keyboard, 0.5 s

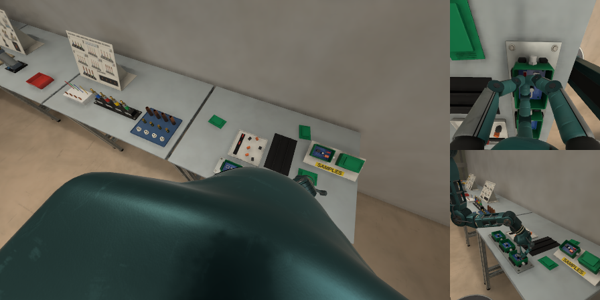R 354 801 152, 0 100 1, -80 1 -60, 0, tips 0 -8 153, 7 4 153, -6 3 153. Base. Camera 859, 0 90 43, 100 0 0

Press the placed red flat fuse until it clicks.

> f10 w1 middle -1 0 0
